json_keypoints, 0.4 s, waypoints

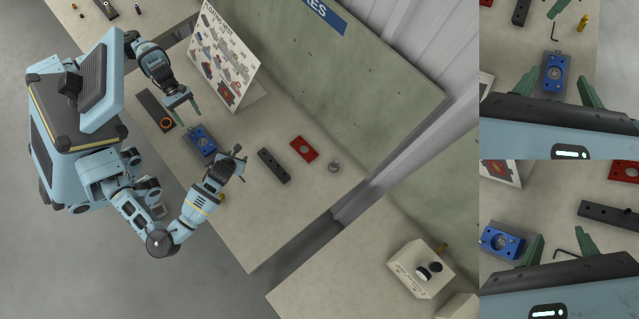R 530 -414 122, 52 39 -76, 59 -81 0, 58. L 448 -195 184, 6 -70 -71, -100 -10 1, 71. Base. Camera 314 -874 1390, 16 33 -93, 85 -53 -4
{"right": {"points": [467.8, -460.8, 213.7, 507.4, -383.1, 122.6, 553.5, -445.9, 122.3]}, "left": {"points": [440.9, -110.9, 269.6, 402.7, -199.4, 185.0, 493.1, -190.6, 183.7]}, "base": [0.0, 0.0, 0.000]}

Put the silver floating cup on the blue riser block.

{"right": {"points": [467.8, -460.9, 213.6, 507.5, -383.1, 122.5, 553.5, -446.0, 122.3]}, "left": {"points": [440.9, -110.4, 269.5, 402.7, -199.1, 185.0, 493.1, -190.3, 183.7]}, "base": [2.5, -11.7, 0.000]}
